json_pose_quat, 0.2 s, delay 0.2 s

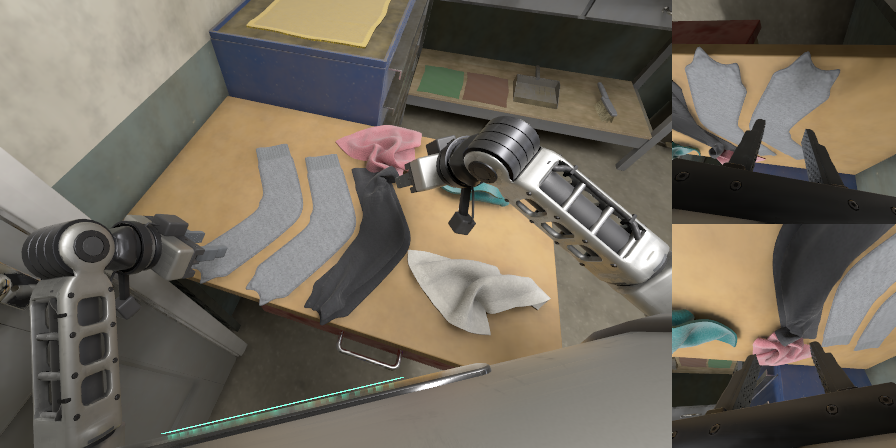R 437 -236 926, 57 6 -82, -11 99 0, 60. L 401 156 881, 41 -40 -82, 69 72 0, 44. Base. Head -12 57. Camera 108 -14 1341, 53 -11 -84, -20 -98 0
{"right": {"position": [0.437, -0.236, 0.926], "rotation": [0.297, -0.051, 0.953, 0.016], "gripper": 0.060}, "left": {"position": [0.401, 0.156, 0.881], "rotation": [0.280, 0.355, 0.885, -0.113], "gripper": 0.044}, "base": [0.000, 0.000, 0.000], "head": [-0.201, 1.001]}

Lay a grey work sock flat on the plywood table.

{"right": {"position": [0.474, -0.181, 0.914], "rotation": [0.304, -0.058, 0.951, 0.017], "gripper": 0.057}, "left": {"position": [0.403, 0.157, 0.875], "rotation": [0.286, 0.335, 0.891, -0.105]}, "head": [-0.199, 1.001]}
